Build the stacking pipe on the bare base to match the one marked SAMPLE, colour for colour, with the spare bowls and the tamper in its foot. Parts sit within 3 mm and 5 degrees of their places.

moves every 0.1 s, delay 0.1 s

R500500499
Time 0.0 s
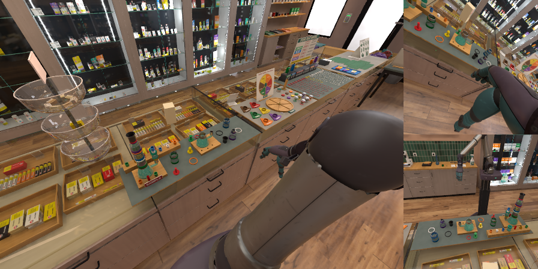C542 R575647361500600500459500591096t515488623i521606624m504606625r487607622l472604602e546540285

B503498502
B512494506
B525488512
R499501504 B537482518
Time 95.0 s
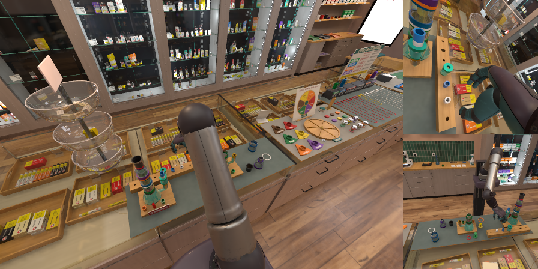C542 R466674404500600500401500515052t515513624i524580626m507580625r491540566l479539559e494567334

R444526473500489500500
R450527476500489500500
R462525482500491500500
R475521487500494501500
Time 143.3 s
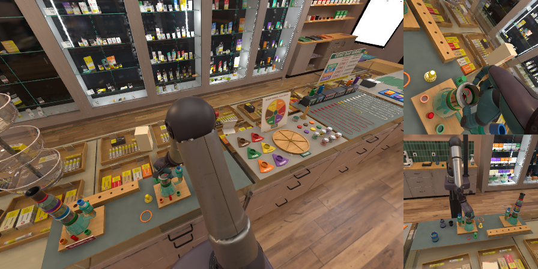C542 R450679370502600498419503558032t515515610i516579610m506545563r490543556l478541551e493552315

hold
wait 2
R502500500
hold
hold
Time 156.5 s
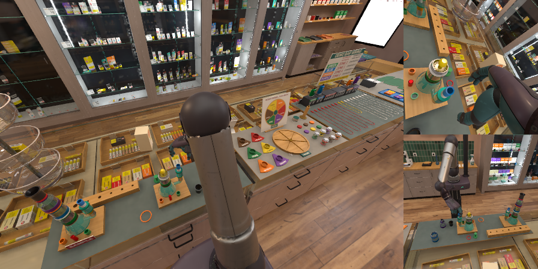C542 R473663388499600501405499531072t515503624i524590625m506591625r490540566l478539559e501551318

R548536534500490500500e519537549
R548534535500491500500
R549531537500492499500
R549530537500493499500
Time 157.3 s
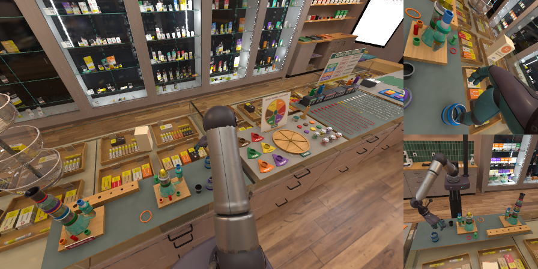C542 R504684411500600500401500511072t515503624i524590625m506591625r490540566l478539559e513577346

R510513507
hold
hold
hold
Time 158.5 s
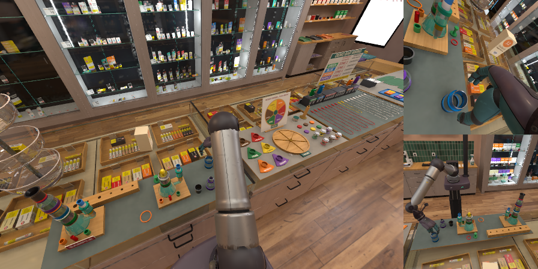C542 R509690415500600500401500510072t515503624i524590625m506591625r490540566l478539559e516584350

R500531499
R500536499500500500500e506525511
R500535499t500506500i500495500m500495500
R501526499
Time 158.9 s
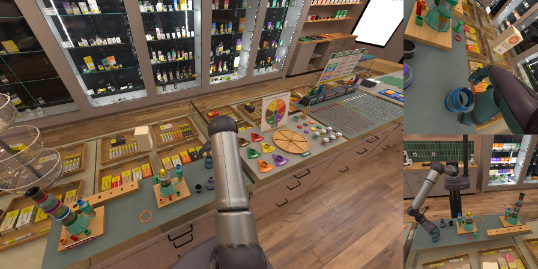C542 R509699415501600500400501509072t515503624i524590625m506591625r490540566l478539559e516590353

R501517498i500495500m500495500
Rt500505500i500495500m500495500
R500503499t500505500i500495500m500495500
Ri500495500m500495500
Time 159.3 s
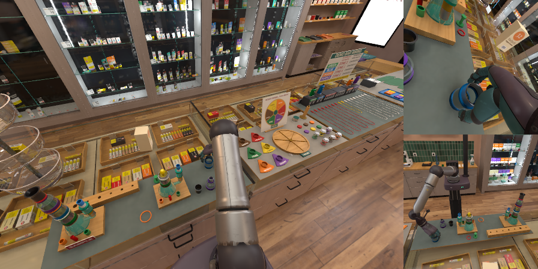C542 R509707415500600500400500510061t515509624i524584625m506585626r490540566l478539559e518595355

Rt500504500i500495500m500495500
Rt500504500i500495500m500495500
Rt500504500i500495500m500495500
Rt500501500i500499500m500499500
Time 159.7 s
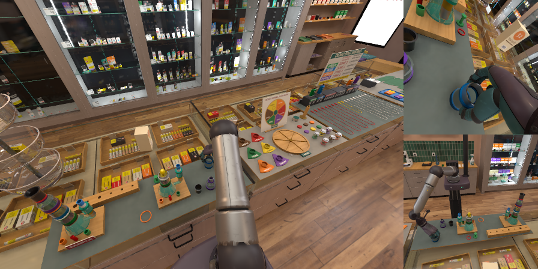C542 R509707415500600500400500510050t515514624i524578625m506578626r490540566l478539559e518595355

Rt500506500i500498500m500498499r500500499l501500499
Rt501511499i499496500m500496499r500500497l501500497
Rt501512498i499495499m500495498
R500494499t501513498i499493499m500493498r500500497
R499486499r500500497l501500498
R495473497500501500500m500493499l501501498
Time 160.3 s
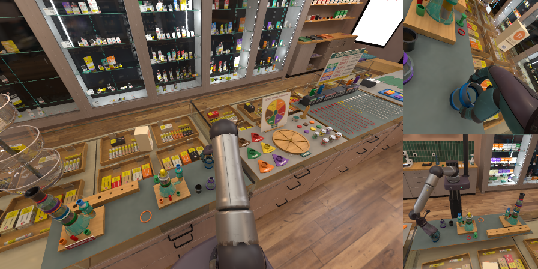C542 R509707415500600500400500510048t515515624i524578625m506578625r490540563l479539557e518595355

R487460495r500500497l500501498
R478450492500502500500r500500497l500500498
R470444489500502500500
R463443486r500501497l500501498e480456473
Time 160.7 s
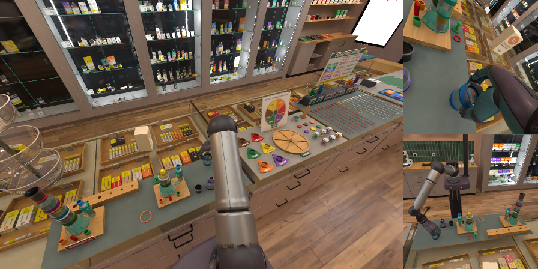C542 R506696414500600500401500511048t515515624i524578625m506578625r490540560l479540554e514587351

R459444484
R457446482
R456448480t500512499r499501499l500501499
R455449478
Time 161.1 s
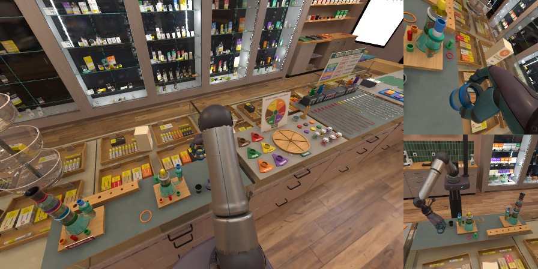C542 R493677410501600500401501512048t515515624i524577625m506578625r490541557l479541552e508572342

R453451476500498501500
R453454472500497501500r500502499
R452458468500496501500
R453463463500496500500
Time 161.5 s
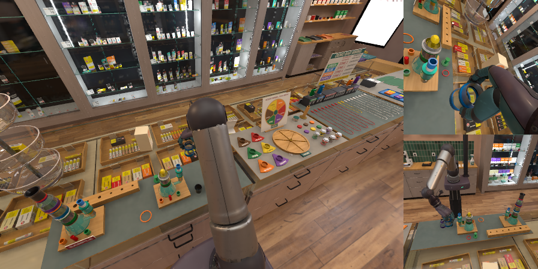C542 R478661403500600500401500511048t515515624i524577625m506577625r490542556l478542551e501561330

R454468458500495500500
R456476452499494500500e494477464
R458484447499494500500
R463495445499494500500
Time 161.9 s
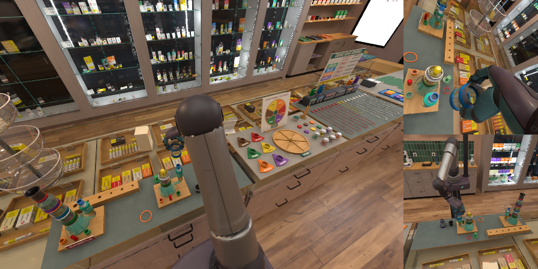C542 R462650390500600500400500506048t515515624i524577625m506577625r490543556l478542551e497552317

R468505446500494501500
R477514456500495501500
R486522472
R494525486500498500500
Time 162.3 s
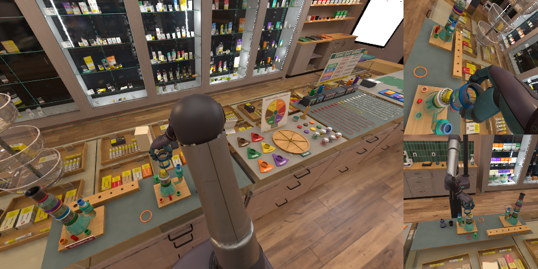C542 R451651373500600500400500499048t515515624i524577625m506577625r490543556l478542551e497547308

R499525495
R501519498
R502511499
hold
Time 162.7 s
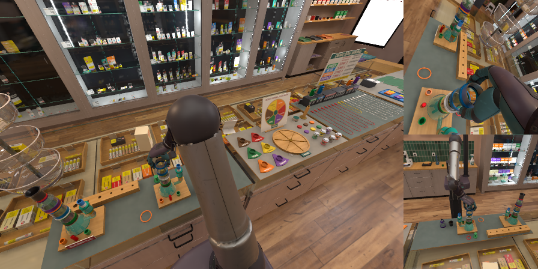C542 R449659369500600500400500497048t515515624i524577625m506577625r490543556l478542551e495549310

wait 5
R502499500
hold
hold
R502501499
R502503498501500500500
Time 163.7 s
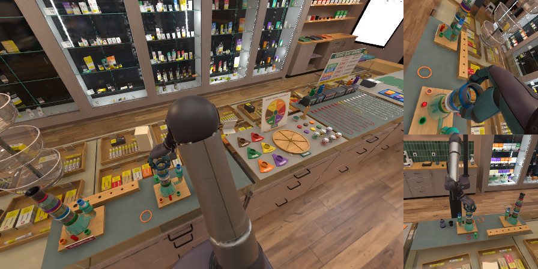C542 R449660369500600500400500497048t515515624i524577625m506577625r490543556l478542551e494549311

R502504498
R502505499
R502505499
R502506499
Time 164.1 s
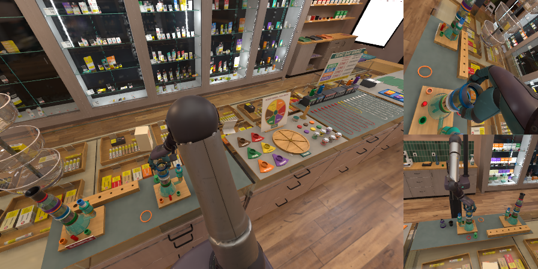C542 R449662369500600501400500497048t515515624i524577625m506577625r490543556l478542551e494550312

R502507499
R502508499
R502507499
R501505499
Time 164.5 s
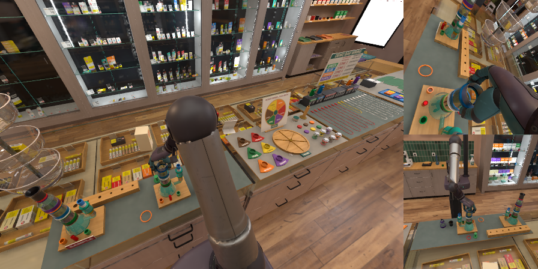C542 R450664369500600501400500497048t515515624i524577625m506577625r490543556l478542551e494551313

hold
hold
hold
Rt500510499i500495499m500496499
Rt500503500i500498500m500499500
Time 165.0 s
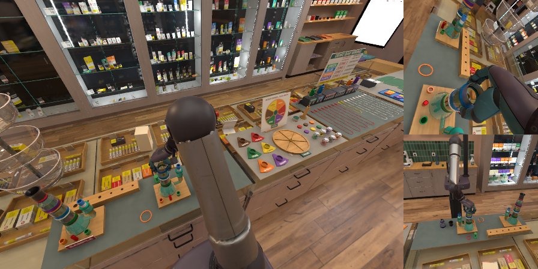C542 R450666369500600501400500497048t515515624i524577625m506577625r490543556l478542551e494551314

Rt500499500i500501500m500501500
Rt500497500i500503500m500503500
R502500500t500495500i500505500m500505500
Rt500492500i500509500m500509500r500498504l501498502
Rt500495500i500507500m500506500r500499504l500499502
